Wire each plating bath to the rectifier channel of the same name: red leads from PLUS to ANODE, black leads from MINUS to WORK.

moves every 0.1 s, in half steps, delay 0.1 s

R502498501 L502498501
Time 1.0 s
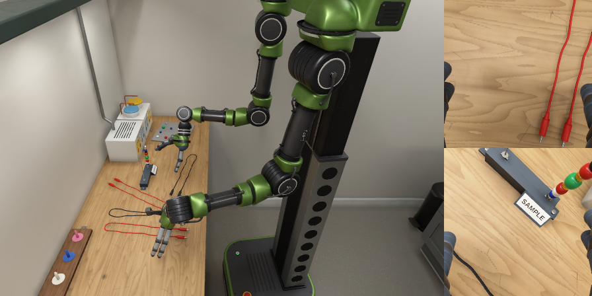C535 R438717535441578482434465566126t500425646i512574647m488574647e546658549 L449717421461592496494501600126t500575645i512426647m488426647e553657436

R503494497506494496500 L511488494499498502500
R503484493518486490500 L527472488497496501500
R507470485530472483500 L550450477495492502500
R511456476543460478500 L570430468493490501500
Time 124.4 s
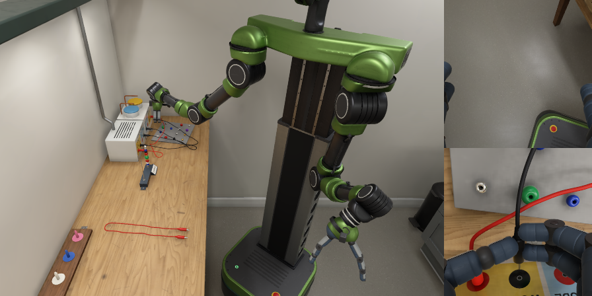C535 R406726640495600494510495401001t500491625i512509629m488510630e477671570 L594700383490585448412516544126t500575645i512426647m488426647e610693478

R503498499
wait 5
R494498499500498500500
R485498500
R478498501
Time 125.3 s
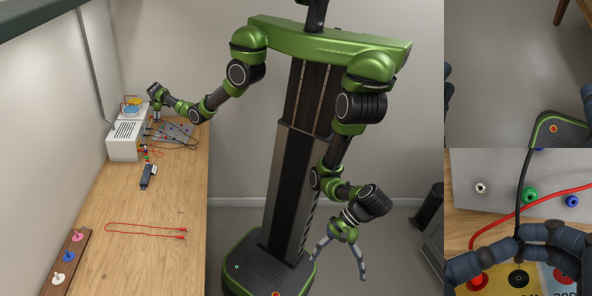C535 R406726639495600494510495401001t500491625i512509629m488510630e477671570 L594700383490585448412516544126t500575645i512426647m488426647e610693478

R480498500
R482498501
R485498500
R489496499
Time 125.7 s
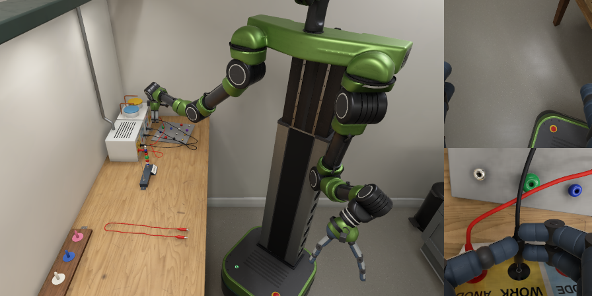C535 R402726640495600494511494401001t500491625i512509629m488510630e474668571 L594700383490585448412516544126t500575645i512426647m488426647e610693478

hold
hold
hold
hold
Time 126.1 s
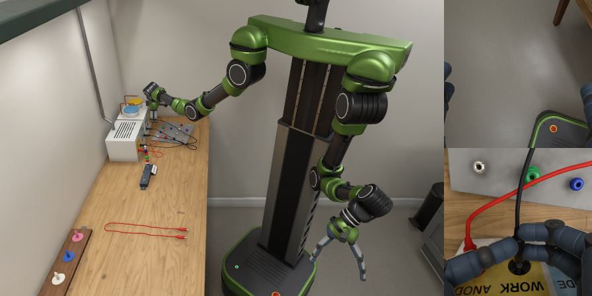C535 R401726640495600494511495401001t500491625i512509629m488510631e473667571 L594700383490585448412516544126t500575645i512426647m488426647e610693478

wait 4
R494498499
R487498499
R481498498
R478498499
R475496497
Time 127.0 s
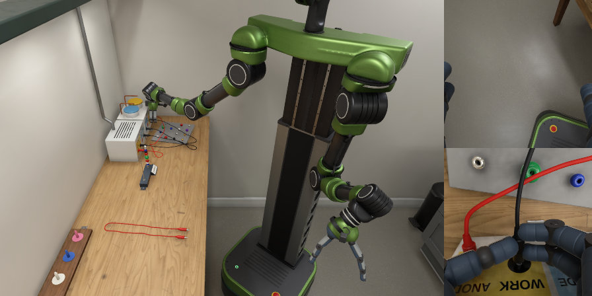C535 R400726640495600494511494401001t500492625i512509629m488510631e472666572 L594700383490585448412516544126t500575645i512426647m488426647e610693478

R472496498
R477496498
hold
hold
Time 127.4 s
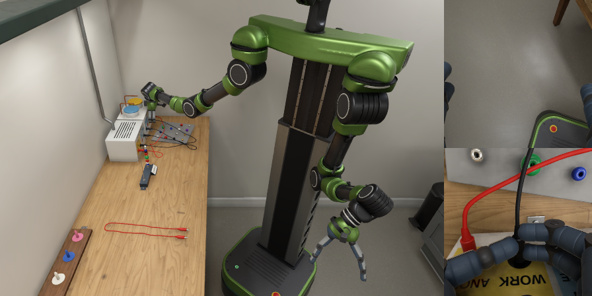C535 R399726640495600494510494401001t500492625i512509629m488510631e470664573 L594700383490585448412516544126t500575645i512426647m488426647e610693478

hold
R494496499
R504496500
R507496499
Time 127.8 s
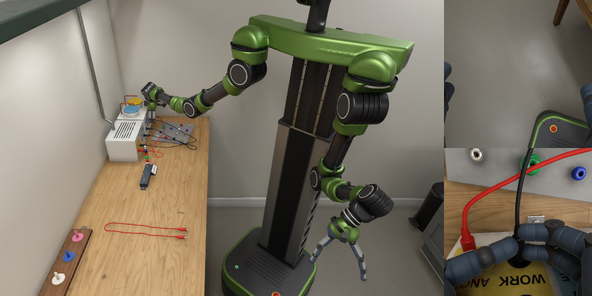C535 R399726640495600494510494401001t500492625i512509629m488510631e471664572 L594700383490585448411516544126t500575645i512426647m488426647e610693478

hold
hold
hold
hold
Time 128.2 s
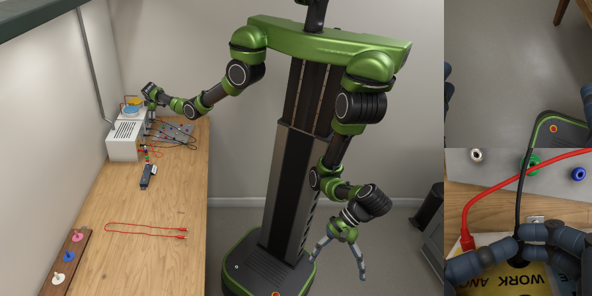C535 R399726639495600494511495401001t500491625i512509629m488509631e472665572 L594700383490585448411516544126t500575645i512426647m488426647e610693478

Rt500517487i500485491m500482488
Rt500507495i500495496m500493494
Rt500493503i500507501m500506499
Rt500488504i500511502m500510500
Rt500486505i500512502m500511501
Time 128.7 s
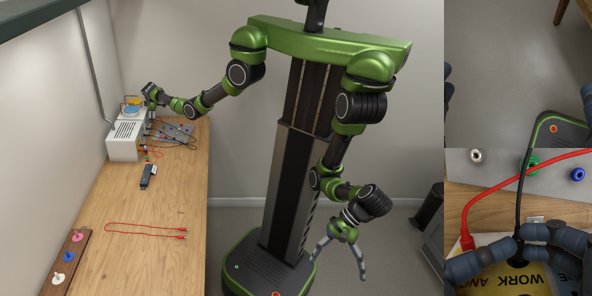C535 R399726639495600494511495401005t500489626i512511629m488511630e472665572 L594700383490585448412516544126t500575645i512426647m488426647e610693478

Rt500490503i500508501m500508501
Rt500496501i500503500m500503500
Rt500500499
Rt500501500
Rt500501500
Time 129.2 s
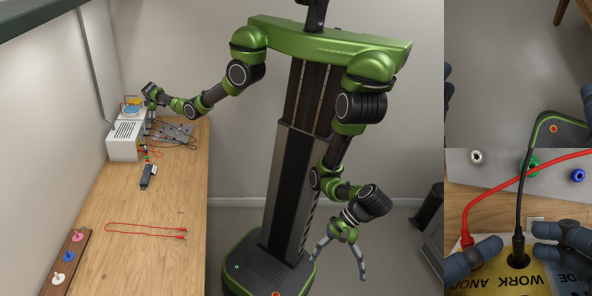C535 R399726639495600494511494401025t500478629i512520630m488520630e472665572 L594700383490585448412516544126t500575645i512426647m488426647e610693478

R506486501
R513466501
R530448503505508504500
R552434497516524509500
R568440476526540521500
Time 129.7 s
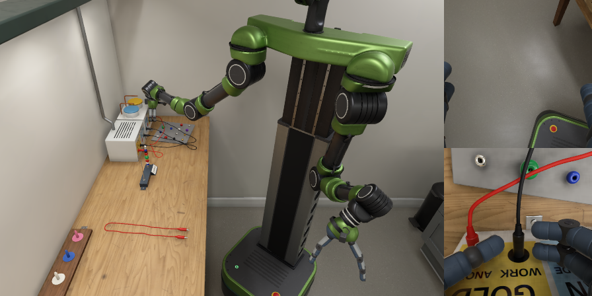C535 R401721640494600495509496400024t500479630i512520630m488520630e475669570 L594700383490585448412516544126t500575645i512426647m488426647e610693478

R572454438532550530500
R567472405534556542500
R557484385528558550500
R549492377516558547500
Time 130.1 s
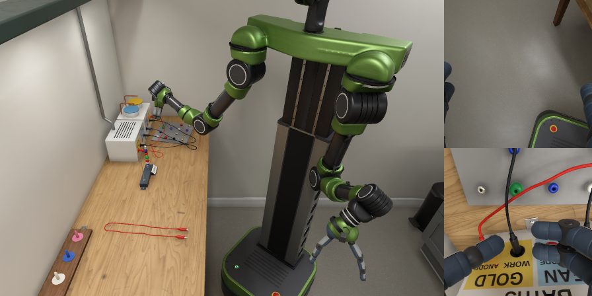C535 R411714633480597513485511402024t500479630i512520630m488520630e487682558 L594700383490585448411516544126t500575645i512426647m488426647e610694478

R545496373499556537500
R543498372486552526500
R542500370476546518500
R543500368474544514500
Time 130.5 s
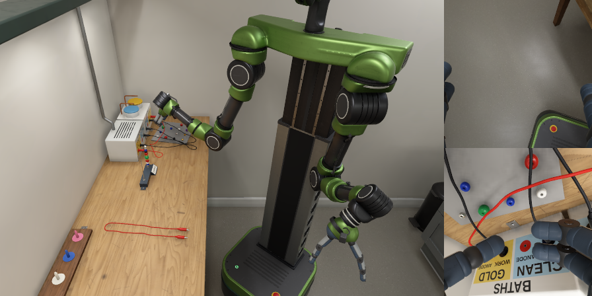C535 R419712610465590526449505414024t500479630i512520630m488520630e503692541 L594700383490585448412516544126t500575645i512426647m488426647e610693478

R542500365470544513500
R544498366473542516500
R544500366476536524500
R545502367478528529500
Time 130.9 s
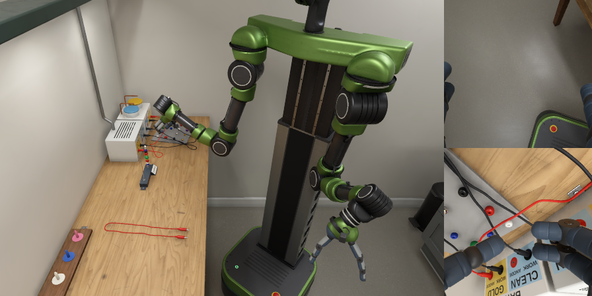C535 R424712591463590522432490427024t500479630i512520630m488520630e507693536 L594700383490585448412516544126t500575645i512426647m488426647e610693478

R546502365479522537500
R547500368475520541500
R547502368467524544500
R546502369457530542500
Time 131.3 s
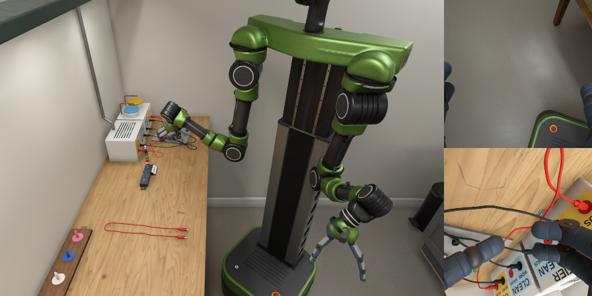C535 R431713569449584519426469440024t500479630i512520630m488520630e523695530 L594700383490585448412516544126t500575645i512426647m488426647e610693478

R543502372447538539500
R540502378439544534500
R537502385434550525500
R536502393430552514500
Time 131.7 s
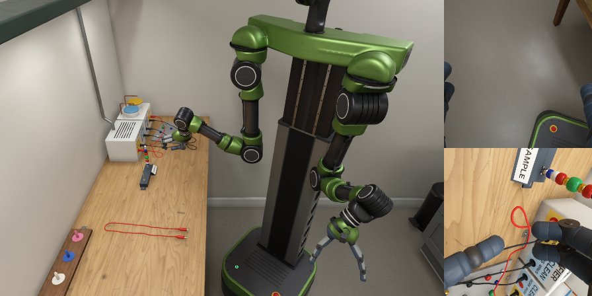C535 R438713545432573509428436472024t500479630i512520630m488520630e544694528 L594700383490585448411516544126t500575645i512426647m488426647e610693478

R533500399427552506500
R530500400428552498500
R530500400428552489500
R531500393431550477500
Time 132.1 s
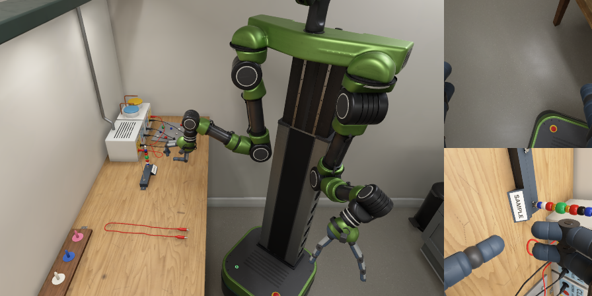C535 R443712530430572503430431515024t500479630i512520630m488520630e549692528 L594700383490585448411516544126t500575645i512426647m488426647e610693478

R534500386433548469500
R533498379439540461500
R536498373446532454500
R536498369458522452500
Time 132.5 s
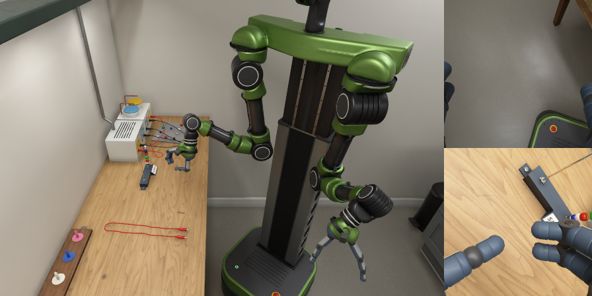C535 R448712512440580493432454557024t500479630i512520630m488520630e549692530 L594700383490585448411516544126t500575645i512426647m488426647e610693478

R536500367470514451500
R539502366474514455500
R539504366474522462500
R541510367474534466500
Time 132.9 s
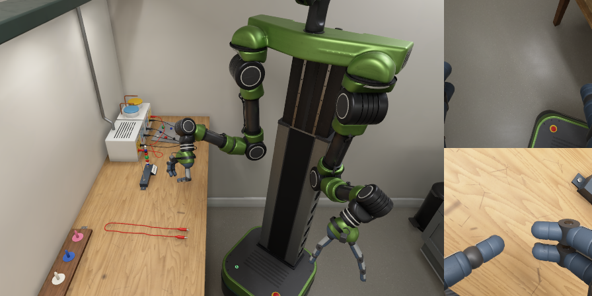C535 R455713490461590482431485571024t500479630i512520630m488520630e540694533 L594700383490585448412516544126t500575645i512426647m488426647e610693478

R541518367476544465500
R539524371486550458500
R536532373501552450500
R531538380517550444500
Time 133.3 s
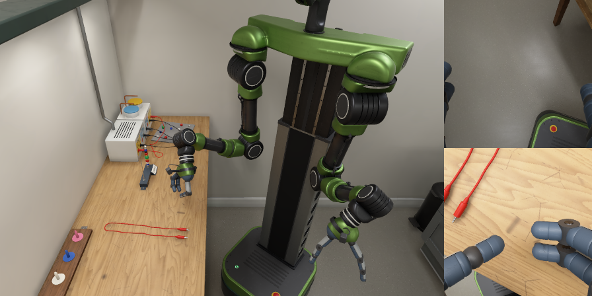C535 R461715469475594478448506585024t500479630i512520630m488520630e536695535 L594700383490585448411516544126t500575645i512426647m488426647e610693478

R527542387528548443500
R524540403531542451500
R521534424528534462500
R517524448520522476500
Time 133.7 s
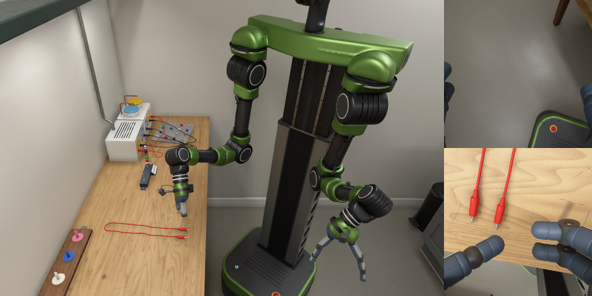C535 R467723449505600496478505598024t500479630i512520630m488520630e519695523 L594700383490585448412516544126t500575645i512426647m488426647e610693478

hold
R504504491
hold
hold
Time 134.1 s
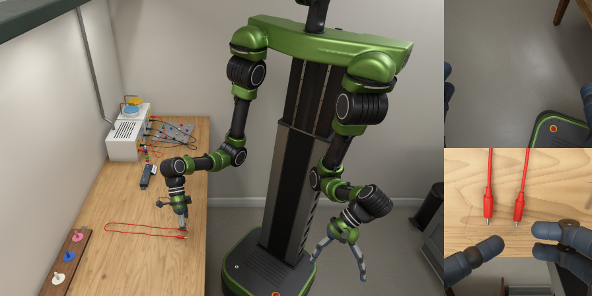C535 R468725444512599502485499599024t500479630i512520630m488520630e517694520 L594700383490585448412516544126t500575645i512426647m488426647e610693478

hold
hold
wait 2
R498500504
hold
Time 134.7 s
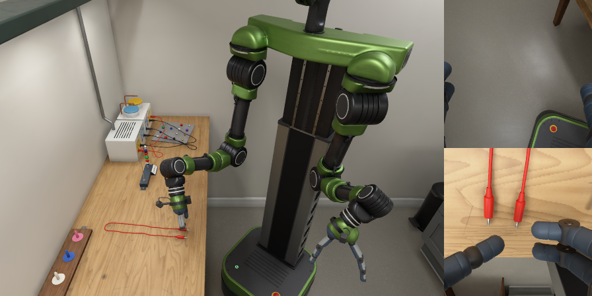C535 R468725444512599502485500599024t500479630i512520630m488520630e517694520 L594700383490585448412516544126t500575645i512426647m488426647e610693478

hold
hold
hold
R494520504
R487540505
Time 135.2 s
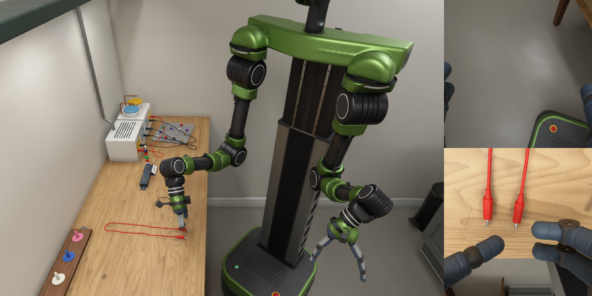C535 R468726444512599502485500599024t500479630i512520630m488520630e517694520 L594700383490585448412516544126t500575645i512426647m488426647e610693478

R484554506
R487556505
R491552505
R497546503
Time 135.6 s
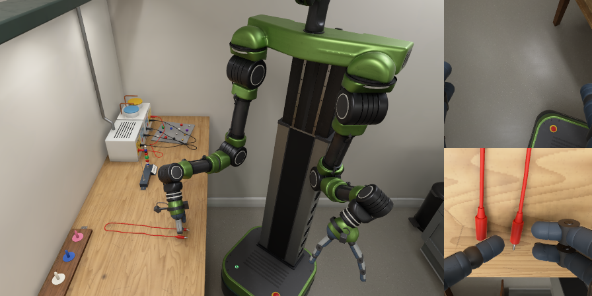C535 R465734445512599502485500599024t500479630i512520630m488520630e517695520 L594700383490585448412516544126t500575645i512426647m488426647e610693478

R499530502
hold
R501508503
Ri500500501
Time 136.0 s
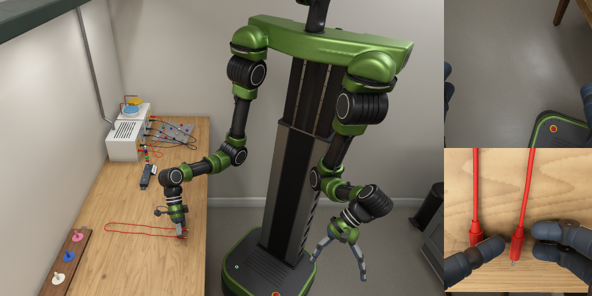C535 R465738445512599501485500599023t500480629i512520630m488520630e517695521 L594700383490585448411516544126t500575645i512426647m488426647e610693478

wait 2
Rt500504501i500496501m500495500
hold
Ri500496501
Rt500504501i500496501m500495500
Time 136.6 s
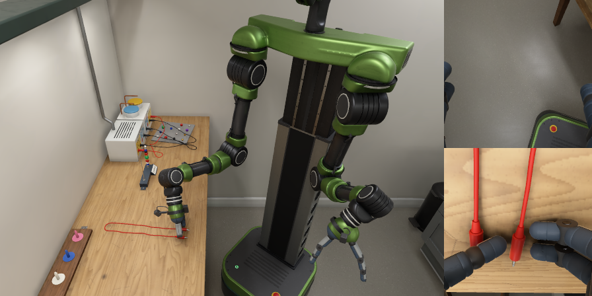C535 R465738444511599501485500599018t500482629i512518630m488517630e517695521 L594700383490585448411516544126t500575645i512426647m488426647e610693478

Rt500504501i500496501m500495500
Ri500496501m500495500
Rt500504501i500496501m500495500
Rt500504501i500496501m500495500
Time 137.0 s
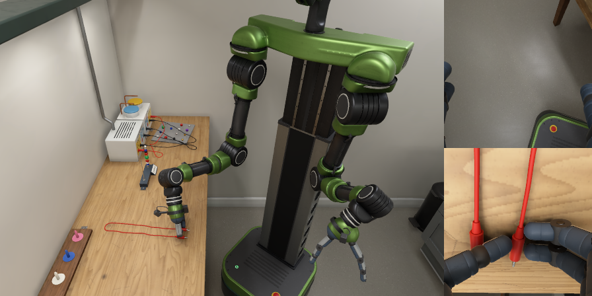C535 R465738444511599501485500599009t500486628i512513630m488512630e517695521 L594700383490585448411516544126t500575645i512426647m488426647e610693478

Rt500499501i500500501m500495500
Rt500508495i500494497m500493496
Rt500518486i500485491m500485490
Rt500525479i500479487m500480485
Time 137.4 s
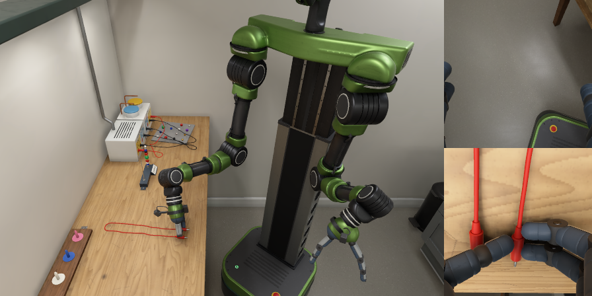C535 R465738445512599502485500599004t500489628i512511630m488509631e517695521 L594700383490585448412516544126t500575645i512426647m488426647e610693478

R503500503t500522481i500481488
R503494503t500521483
R502486501
R502476501
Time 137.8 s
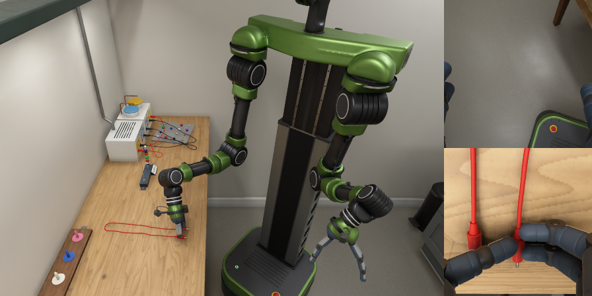C535 R465738445512599502485500599001t500491626i512509629m488509630e517695521 L594700383490585448412516544126t500575645i512426647m488426647e610694478

R502468501
R501466503
R501472503
hold
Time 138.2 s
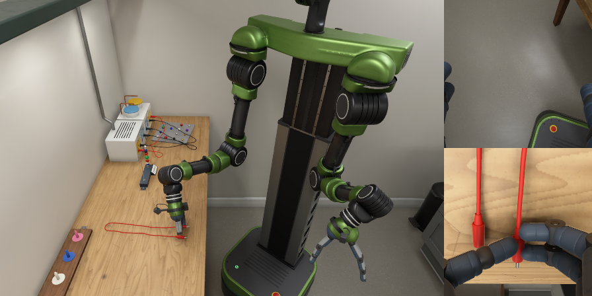C535 R465734445512599502485500599001t500491626i512509629m488509630e517695520 L594700383490585448412516544126t500575645i512426647m488426647e610693478

R502492501
hold
hold
hold
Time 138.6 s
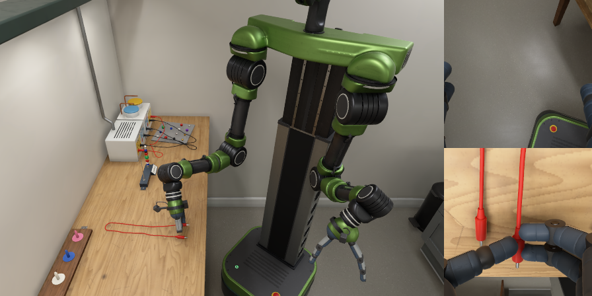C535 R465732445512599502485500599001t500491626i512509629m488509630e517694520 L594700383490585448412516544126t500575645i512426647m488426647e610693478

R496494518492492512500
R493490539485484524500
R489486568475472541500
R484482587468464551500
R480478607470454557500
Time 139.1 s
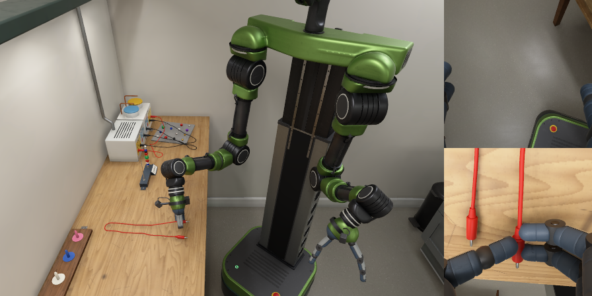C535 R463731451498600493475506597001t500491626i512509629m488509630e526695529 L594700383490585448412516544126t500575645i512426647m488426647e610693478

R476474621477448555500
R472472628493444549500
R469470631509444539500
R466470632522444530500
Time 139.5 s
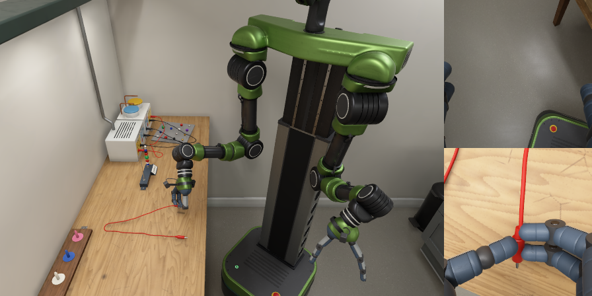C535 R459727468475594478450507586001t500491626i512509629m488509630e538694536 L594700383490585448411516544126t500575645i512426647m488426647e610693478

R464470633531446528500
R465470636535458534500
R467472635537468543500
R472472630543470550500
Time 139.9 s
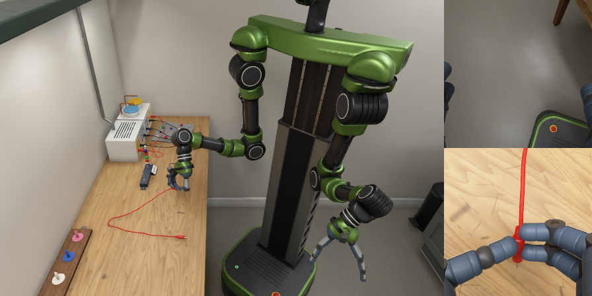C535 R452722492461590482426482565001t500491626i512509629m488509630e542694532 L594700383490585448412516544126t500575645i512426647m488426647e610693478

R471474625550462554500
R471476621556454550500
R468482617560446543500
R463484615563444531500
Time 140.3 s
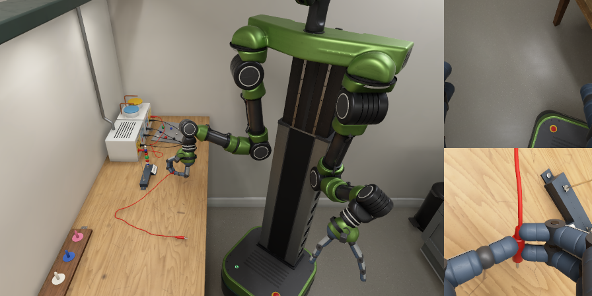C535 R447717513439579493426446539001t500491626i512509629m488509630e549692531 L594700383490585448411516544126t500575645i512426647m488426647e610693478

R459488613568444520500
R457490608571444508500
R458492602571442499500
R455494603571444489500
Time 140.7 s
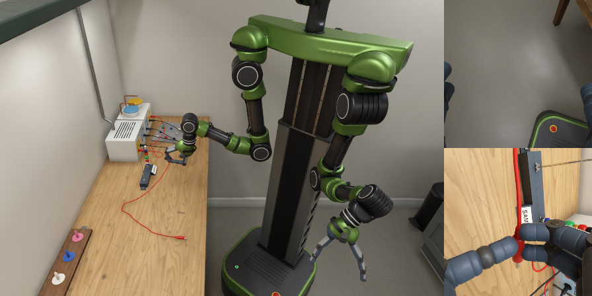C535 R442715529431573498427431497001t500491626i512509629m488509630e548693529 L594700383490585448412516544126t500575645i512426647m488426647e610693478

R449494607568446481500
R445496607562450471500
R443496601553452465500
R445498591547450455500
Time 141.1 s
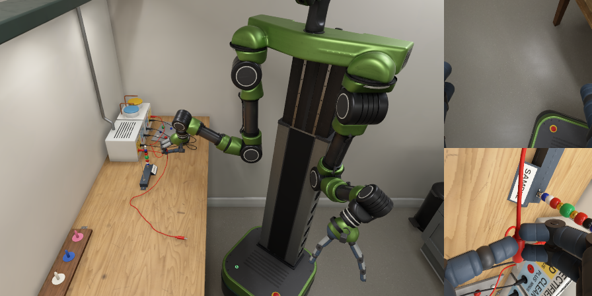C535 R433715548439579506431451446001t500491626i512509629m488509630e532695528 L594700383490585448412516544126t500575645i512426647m488426647e610693478

R447498583542446451500
R447500577544440456500
R447502577545432468500
R449504578541426477500
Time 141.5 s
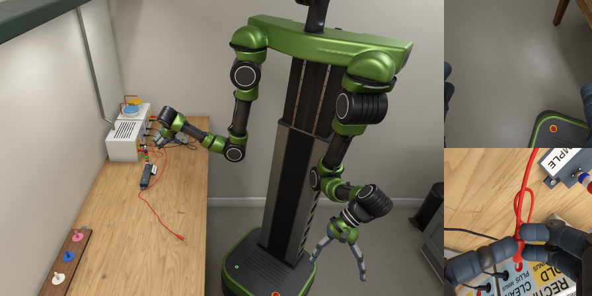C535 R425715562458590510445484418001t500491626i512509629m488509630e516695531 L594700383490585448412516544126t500575645i512426647m488426647e610693478

R449504578531422479500
R452504572512422473500
R454504567492426464500
R459506556476436456500
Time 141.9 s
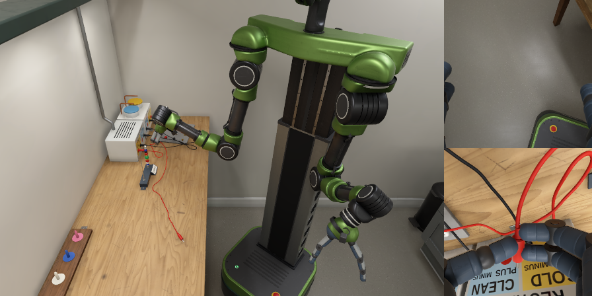C535 R418716573466594509479502402001t500491626i512509629m488509630e512694532 L594700383490585448412516544126t500575645i512426647m488426647e610693478

R465510548467446456500
R472520542470462464500
R474528539480476477500
R479536532490488489500
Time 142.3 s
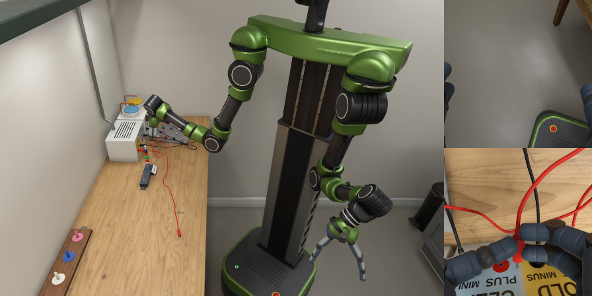C535 R411719581490599487511488401001t500491626i512509629m488509630e495689541 L594700383490585448412516544126t500575645i512426647m488426647e610693478

R484538526
R491528516
hold
R498504504
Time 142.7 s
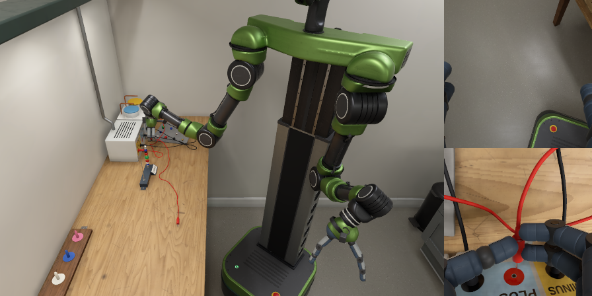C535 R408725585496598481515482403001t500491626i512509629m488509630e490687545 L594700383490585448412516544126t500575645i512426647m488426647e610693478

hold
hold
hold
hold
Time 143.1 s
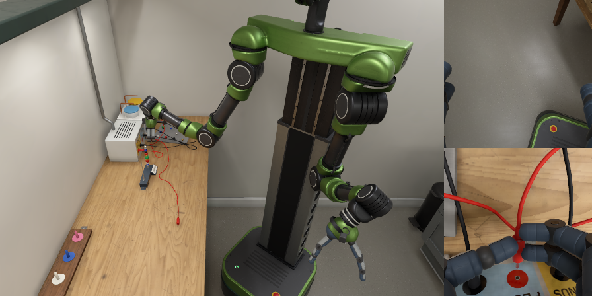C535 R408726586496598482515482403001t500491626i512509629m488509630e490687545 L594700383490585448412516544126t500575645i512426647m488426647e610693478

hold
R505496498
hold
hold
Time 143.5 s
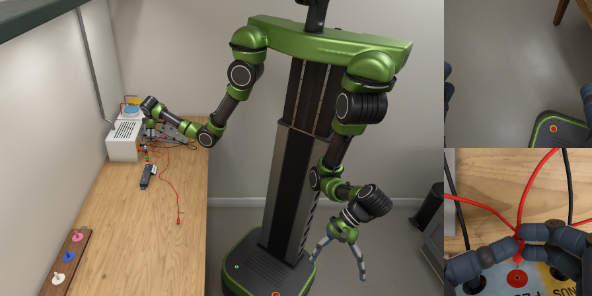C535 R408726586496598482515483403001t500491626i512509629m488509630e490687545 L594700383490585448412516544126t500575645i512426647m488426647e610693478

hold
R494498499499500502500
R483498499
R478498499
R478496499
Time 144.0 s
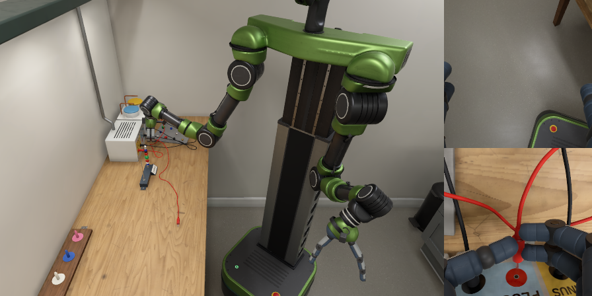C535 R406725586495598481515482403001t500491626i512509629m488509630e489686545 L594700383490585448412516544126t500575645i512426647m488426647e610693478

R483498499
R485496500501500503500
R491498500
hold
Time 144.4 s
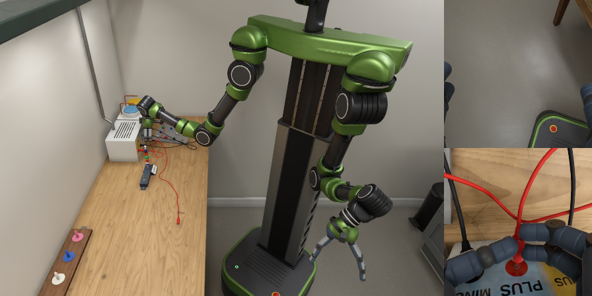C535 R403726586495598482515483403001t500491626i512509629m488509630e487685546 L594700383490585448412516544126t500575645i512426647m488426647e610693478

hold
hold
R494496499
R487496499
R480496500
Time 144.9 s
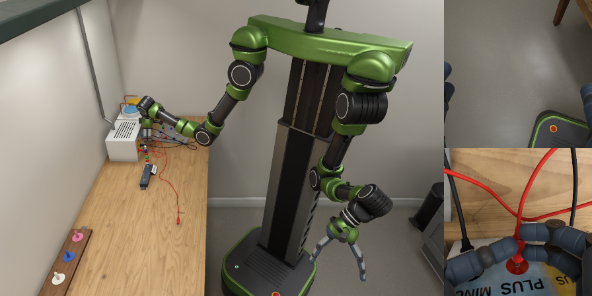C535 R402726586494598482515483403001t500491626i512509629m488509630e486685546 L594700383490585448412516544126t500575645i512426647m488426647e610693478

R478496499
R477496498
R475496497
R478496499
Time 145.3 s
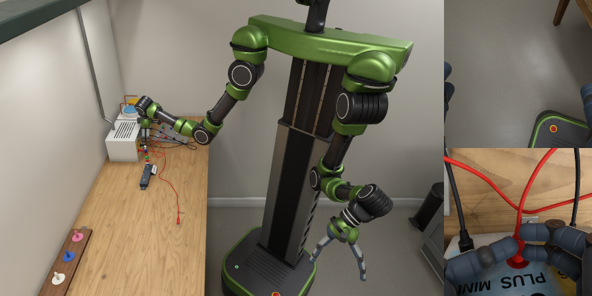C535 R400726586495598482515483403001t500491626i512509629m488509630e484684546 L594700383490585448412516544126t500575645i512426647m488426647e610693478

hold
hold
hold
R494494499
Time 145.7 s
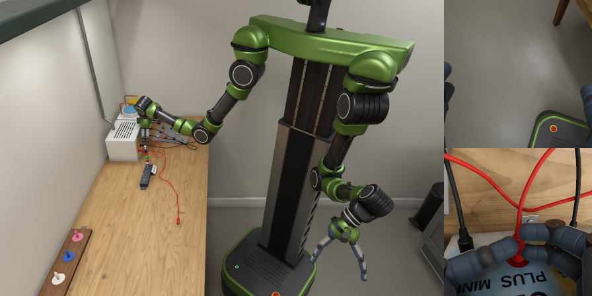C535 R400726586495598482515483403001t500492626i512509629m488509630e484683546 L595700383490585448411516544126t500575645i512426647m488426647e610693478

R504494500
R506494501
hold
hold
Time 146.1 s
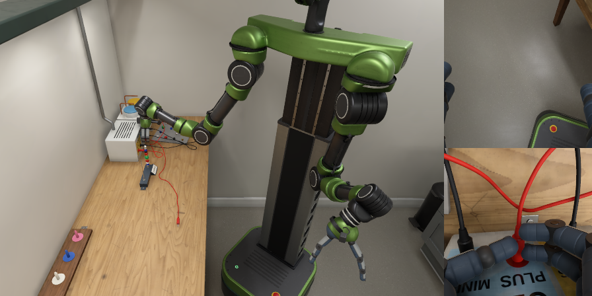C535 R400726585494598482515483403001t500491626i512509629m488509631e485684546 L594700383490585448411516544126t500575645i512426647m488426647e610693478

hold
Rt500520484i500482489m500480486
R503496499t500514490i500488493m500487491
Rt500500499i500501499m500500497
Rt500489503i500510501m500510500
Rt500487504i500511502m500512500
